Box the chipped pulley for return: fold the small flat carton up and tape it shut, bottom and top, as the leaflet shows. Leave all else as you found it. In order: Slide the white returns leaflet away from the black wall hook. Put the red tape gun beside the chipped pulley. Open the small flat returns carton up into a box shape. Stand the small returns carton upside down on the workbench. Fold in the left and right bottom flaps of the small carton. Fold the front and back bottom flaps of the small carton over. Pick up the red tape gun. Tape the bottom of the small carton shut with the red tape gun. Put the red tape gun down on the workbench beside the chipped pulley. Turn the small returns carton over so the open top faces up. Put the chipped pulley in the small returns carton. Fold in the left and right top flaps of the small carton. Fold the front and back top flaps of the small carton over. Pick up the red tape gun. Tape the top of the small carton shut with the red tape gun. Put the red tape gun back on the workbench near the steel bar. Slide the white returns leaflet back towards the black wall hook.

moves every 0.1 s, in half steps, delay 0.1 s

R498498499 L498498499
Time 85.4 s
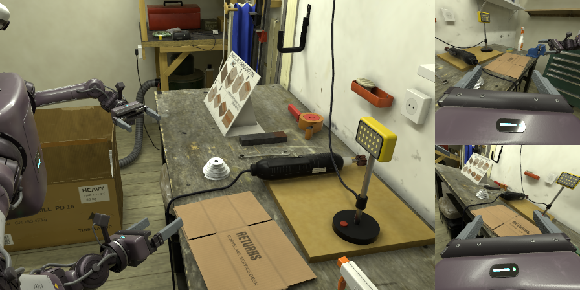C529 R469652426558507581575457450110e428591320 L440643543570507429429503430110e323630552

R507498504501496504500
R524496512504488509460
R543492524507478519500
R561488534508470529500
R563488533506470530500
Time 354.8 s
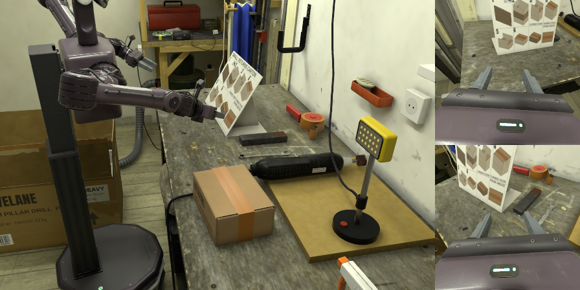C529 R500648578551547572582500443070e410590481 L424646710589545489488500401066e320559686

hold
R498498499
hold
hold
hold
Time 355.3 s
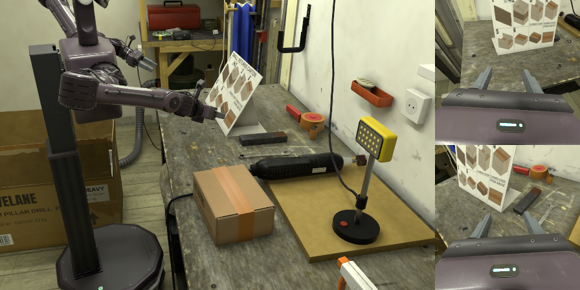C529 R500648578550547573582500443070e410590481 L424646710589545489488500401066e320559686

hold
hold
hold
hold
hold
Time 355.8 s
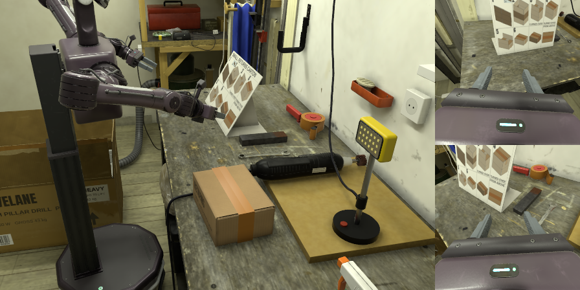C529 R500648578550547573582500443070e410590481 L424646710589545489488500401066e320559686

hold
hold
hold
hold
hold
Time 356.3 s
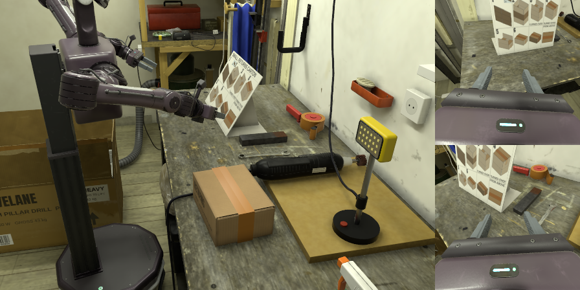C529 R500648578550547573582500443070e410590481 L424646710589545489488500401066e320559686

done
